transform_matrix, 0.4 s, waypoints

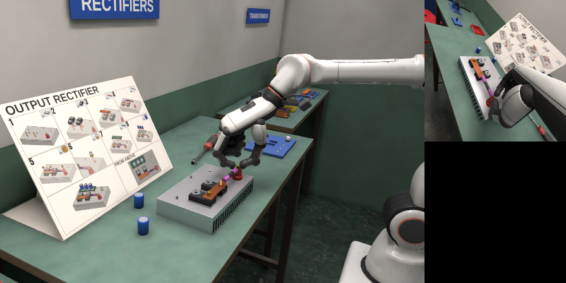R 487 152 74, 0 0 -100, 80 60 0, 0, tips 24 54 155, 25 86 157, 9 62 105, -14 57 94, -30 55 84. Base. Camera 155 950 476, 43 -83 -36, -87 -48 6
matrix: -0.601 0.799 0.002 0.487 0.799 0.601 -0.003 0.152 -0.003 0.000 -1.000 0.074; gripper: 0.000; thumb: 0.024 0.054 0.155; index: 0.025 0.086 0.157; middle: 0.009 0.062 0.105; ring: -0.014 0.057 0.094; little: -0.030 0.055 0.084
base: 0.000 0.000 0.000

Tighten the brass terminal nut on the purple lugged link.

matrix: -0.357 0.934 0.001 0.486 0.934 0.357 -0.009 0.152 -0.009 -0.002 -1.000 0.074; thumb: 0.025 0.057 0.153; index: 0.026 0.082 0.155; middle: 0.009 0.062 0.099; ring: -0.014 0.057 0.089; little: -0.029 0.057 0.079
